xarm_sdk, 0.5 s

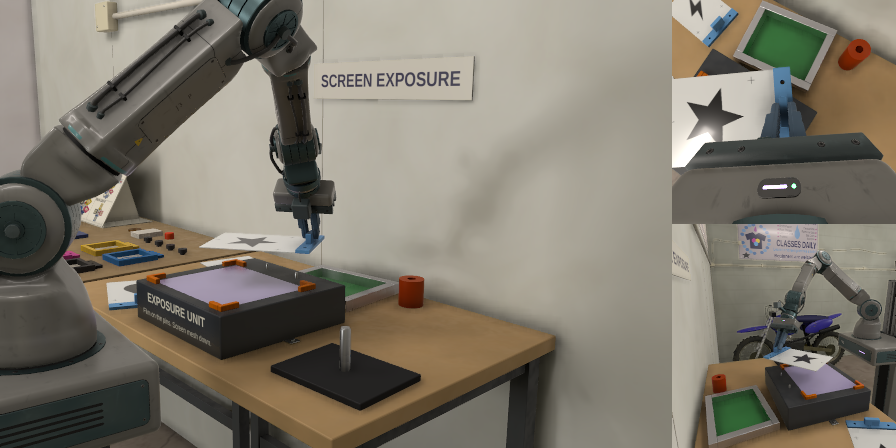R 628 225 188, 41 39 -82, 68 -73 -1, 11. Camera -105 -836 446, 59 79 -19, 80 -60 1
arm.set_servo_cartesian([628.2, 224.7, 188.1, -179.5, -34.7, 42.8])
arm.set_gripper_position(85)

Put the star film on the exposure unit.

arm.set_servo_cartesian([622.1, 265.0, 174.6, -179.4, -35.1, 65.3])
arm.set_gripper_position(0)
